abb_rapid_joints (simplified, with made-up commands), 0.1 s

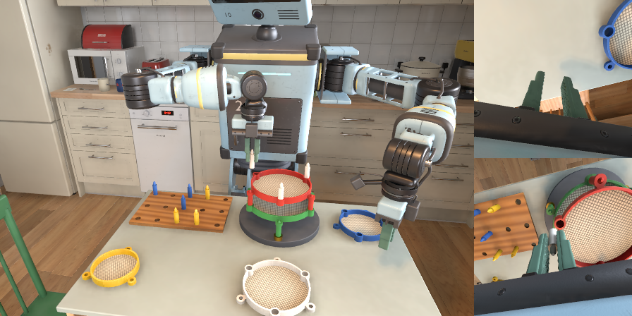R joints 105 17 -86 114 -88 94 -83, 346 -12 295, 0 0 -100, -1 100 0, 12. L joints 103 45 -100 79 91 -79 95, 549 321 199, 0 0 -100, -87 50 1, 26. Torso joints 488. Base. Camera 1178 65 673, -90 -13 -41, -14 99 0
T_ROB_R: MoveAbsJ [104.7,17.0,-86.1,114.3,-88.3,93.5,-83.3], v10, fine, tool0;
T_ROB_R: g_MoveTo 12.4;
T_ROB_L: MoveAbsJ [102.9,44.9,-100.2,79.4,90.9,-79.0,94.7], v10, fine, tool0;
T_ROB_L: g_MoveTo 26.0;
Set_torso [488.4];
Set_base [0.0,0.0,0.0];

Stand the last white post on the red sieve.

T_ROB_R: MoveAbsJ [104.1,15.0,-86.6,113.1,-89.2,92.9,-82.6], v150, fine, tool0;
T_ROB_R: g_MoveTo 0.4;
T_ROB_L: MoveAbsJ [103.0,44.9,-100.2,79.5,90.9,-79.0,94.7], v20, fine, tool0;
Set_base [-0.1,0.0,0.0];
